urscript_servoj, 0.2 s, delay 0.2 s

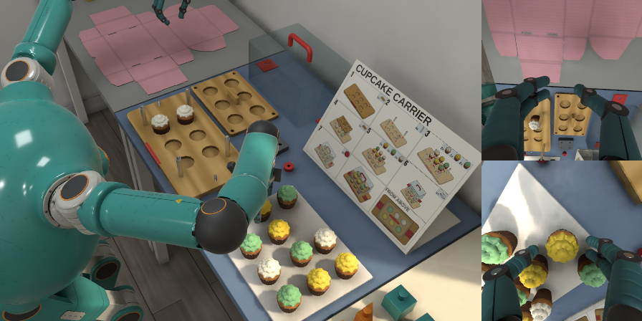R joints 134 89 -107 114 105 -77 2, 467 -294 59, 0 0 -100, 69 72 0, 73, tips 0 -45 146, 12 45 147, -12 45 147. L joints 133 79 -92 66 -72 102 16, 577 399 201, -1 0 -100, 100 0 -1, 37, tips 0 28 146, 12 -26 147, -12 -26 147. Torso joints 381. Base. Camera 27 -941 1044, 35 59 -73, 86 -52 -1
servoj([2.3354, 1.5478, -1.8596, 1.9966, 1.8395, -1.3375, 0.0391]) # right
rq_move(108) # right
set_thumb([0.000, -0.045, 0.146]) # right
set_index([0.012, 0.045, 0.147]) # right
set_middle([-0.012, 0.045, 0.147]) # right
servoj([2.3265, 1.3743, -1.6066, 1.1584, -1.2580, 1.7833, 0.2854]) # left
rq_move(181) # left
set_thumb([0.000, 0.028, 0.146]) # left
set_index([0.012, -0.026, 0.147]) # left
set_middle([-0.012, -0.026, 0.147]) # left
set_torso([0.381])
set_base([0.000, 0.000, 0.0000])

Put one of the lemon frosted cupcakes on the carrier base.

servoj([2.3446, 1.5385, -1.9164, 2.0056, 1.8213, -1.2856, 0.0437]) # right
rq_move(158) # right
set_thumb([0.000, -0.036, 0.146]) # right
set_index([0.012, 0.027, 0.147]) # right
set_middle([-0.012, 0.027, 0.147]) # right
servoj([2.3286, 1.3743, -1.6061, 1.1578, -1.2582, 1.7851, 0.2855]) # left
